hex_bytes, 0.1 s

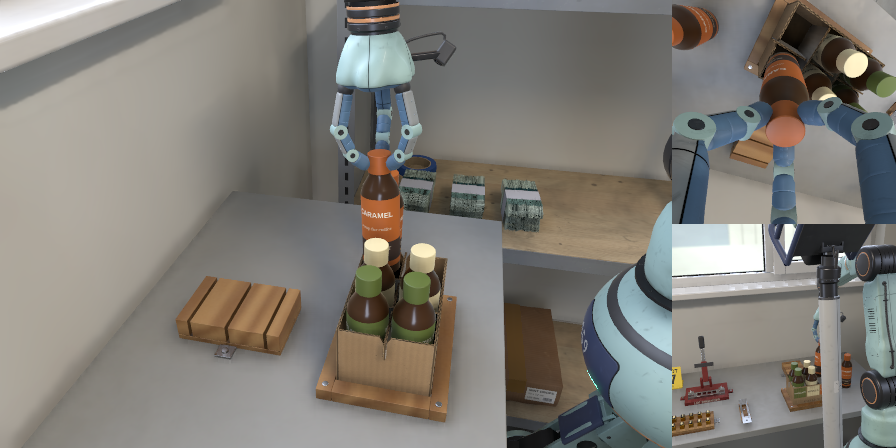R 52 298 627, 7 99 -11, -23 -10 -97, 24, tips 0 -19 146, 18 10 146, -18 10 146. Base. Camera 1399, -1 54 84, 100 1 0

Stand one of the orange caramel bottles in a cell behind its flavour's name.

80F81784E81E7E5802F08800800800800800800800800800800800800
